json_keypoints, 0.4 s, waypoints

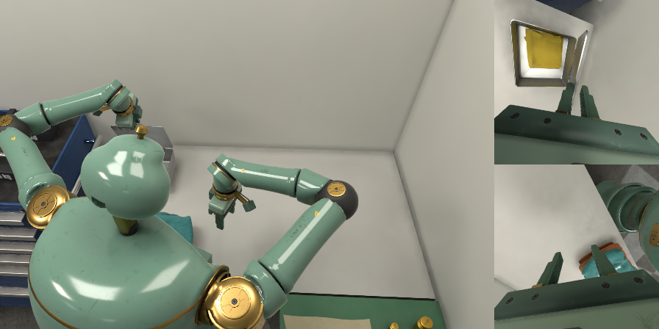R 355 -31 202, -2 5 -100, -100 -3 1, 55. L 516 426 254, 36 18 -91, 83 39 41, 15. Base. Camera -177 -402 1131, 59 33 -74, 48 -88 -1
{"right": {"points": [357.1, -37.2, 321.6, 392.6, -30.2, 201.2, 317.9, -32.6, 202.3]}, "left": {"points": [472.7, 404.0, 363.3, 530.9, 432.8, 260.9, 502.0, 419.2, 246.6]}, "base": [0.0, 0.0, 0.000]}

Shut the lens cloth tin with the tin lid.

{"right": {"points": [357.1, -37.3, 321.6, 392.6, -30.3, 201.2, 317.9, -32.7, 202.2]}, "left": {"points": [443.4, 396.1, 350.3, 507.0, 421.4, 250.1, 478.5, 407.8, 234.8]}, "base": [0.0, 0.1, 0.001]}
